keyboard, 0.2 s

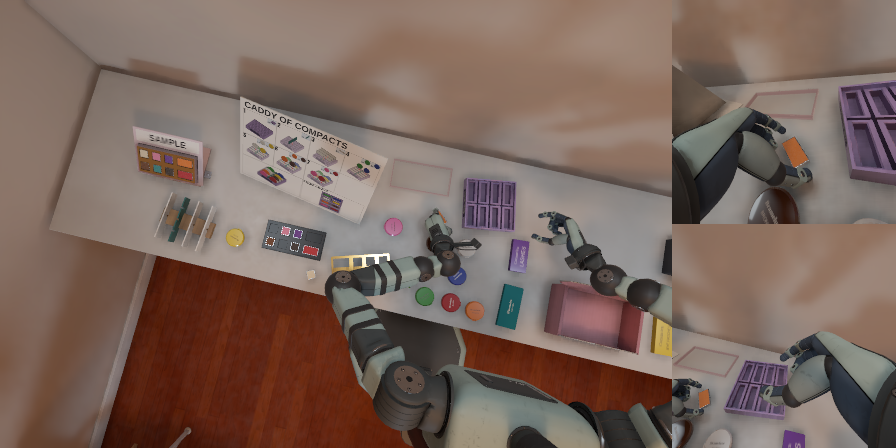R 520 1003 119, -62 75 24, 37 1 93, 28, tips 13 11 104, 13 68 105, 5 36 63, -8 34 55. L 325 1199 160, 43 86 27, 53 1 -85, 40, tips 12 -3 104, 12 -76 105, 6 -36 62, -9 -34 55. Base. Camera 1239, -1 99 12, 100 1 0

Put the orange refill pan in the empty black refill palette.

L> a3 f16 w7 q1 x3 thumb 0 -2 0 index 0 2 0
